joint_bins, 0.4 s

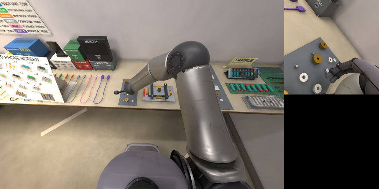R joints 124 -10 36 101 71 39 -59, 491 84 43, 0 0 -100, 100 0 0, 30, tips 13 18 104, 20 60 106, 5 61 105, -8 34 56. Torso joints 762. Base. Head 2 58. Camera 120 2 597, 53 2 -85, 4 -100 0

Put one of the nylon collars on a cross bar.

116 124 123 123 115 129 140 89 128 129 128 128 126 128 128 127 128 128 128 128 128 128 128 128 128 128
